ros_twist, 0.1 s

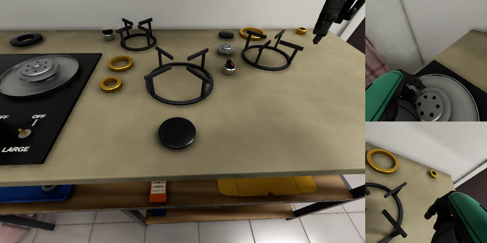R 690 -376 102, 0 0 -100, 88 -47 0, 30, tips 14 16 124, 15 78 125, 6 43 74, -10 40 66, -22 39 59. L 657 638 32, 34 -13 -93, -34 -94 1, 51, tips 15 -4 125, 15 -94 125, 6 -44 63, -9 -42 57, -22 -41 51. Base. Camera 241 -2 283, 63 -2 -77, -2 -100 1

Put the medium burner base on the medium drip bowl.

right_twist: {linear: {x: 0.000, y: 0.000, z: 0.000}, angular: {x: 0.00, y: 0.00, z: 0.00}}
right_gripper: {position: 0.030}
right_thumb: {thumb_x: 0.000, thumb_y: 0.000, thumb_z: 0.000}
right_index: {index_x: 0.000, index_y: 0.000, index_z: 0.000}
right_middle: {middle_x: 0.000, middle_y: 0.000, middle_z: 0.000}
right_ring: {ring_x: 0.000, ring_y: 0.000, ring_z: 0.000}
right_little: {little_x: 0.000, little_y: 0.000, little_z: 0.000}
left_twist: {linear: {x: 0.000, y: -0.010, z: 0.121}, angular: {x: 0.00, y: 0.00, z: 0.00}}
left_gripper: {position: 0.061}
left_thumb: {thumb_x: 0.000, thumb_y: 0.000, thumb_z: 0.000}
left_index: {index_x: 0.002, index_y: 0.012, index_z: 0.000}
left_middle: {middle_x: 0.000, middle_y: -0.010, middle_z: 0.020}
left_ring: {ring_x: 0.000, ring_y: 0.020, ring_z: 0.010}
left_little: {little_x: 0.010, little_y: 0.010, little_z: 0.010}
cmd_vel: {linear: {x: 0.000, y: 0.000}, angular: {z: 0.00}}
